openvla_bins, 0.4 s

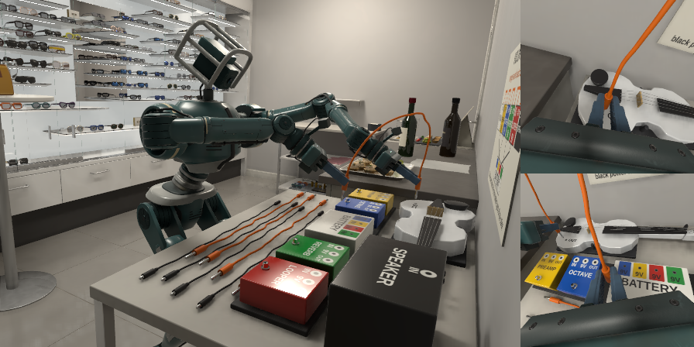R 215 15 958, 78 63 2, -13 20 -97, 12. L 463 18 1096, 74 61 -29, -47 16 -87, 12. Base. Camera 1179, 4 -97 -22

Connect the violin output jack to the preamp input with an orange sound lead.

140 125 146 128 124 127 0 129 142 131 128 128 128 1 128 128 128
